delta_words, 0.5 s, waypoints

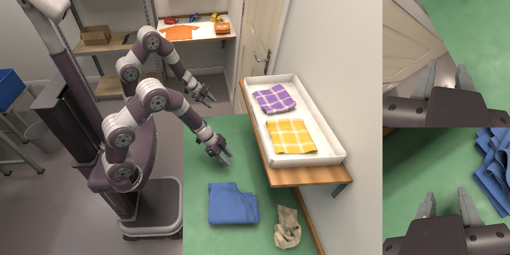R 110 809 545, 57 78 -26, -41 0 -91, 40. L 60 793 920, 62 78 -4, -55 41 -73, 36. Base. Camera 1653, -5 73 68, 100 7 0

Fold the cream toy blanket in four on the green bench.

R right 125 down 40 near 35 tipnear 2 cw 11 tipright 3 L down 1 B500500500
